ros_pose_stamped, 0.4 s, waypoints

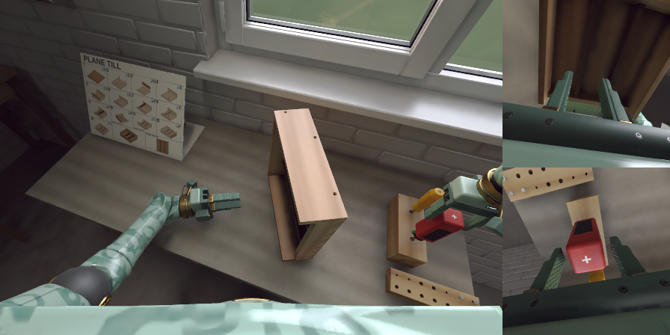R 312 -445 207, -1 2 -100, 33 94 1, 66. L 412 43 102, 12 -99 1, -1 1 100, 38. Base. Head 0 55. Camera 109 0 702, 57 0 -82, 0 -100 0
right_pose: {position: {x: 0.3123, y: -0.4448, z: 0.2071}, orientation: {x: -0.170, y: -0.985, z: -0.008, w: 0.006}}
right_gripper: {position: 0.0657}
left_pose: {position: {x: 0.4119, y: 0.0433, z: 0.1022}, orientation: {x: 0.703, y: 0.039, z: 0.043, w: 0.709}}
left_gripper: {position: 0.0384}
base: {forward: 0.0000, left: 0.0000, turn_left: 0.000}
head: {pan: 0.000, tilt: 0.960}

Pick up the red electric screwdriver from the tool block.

right_pose: {position: {x: 0.3122, y: -0.4441, z: 0.1552}, orientation: {x: -0.169, y: -0.986, z: -0.008, w: 0.004}}
left_pose: {position: {x: 0.4119, y: 0.0434, z: 0.1021}, orientation: {x: 0.703, y: 0.039, z: 0.043, w: 0.709}}
base: {forward: 0.0000, left: 0.0001, turn_left: 0.000}
head: {pan: -0.002, tilt: 0.960}
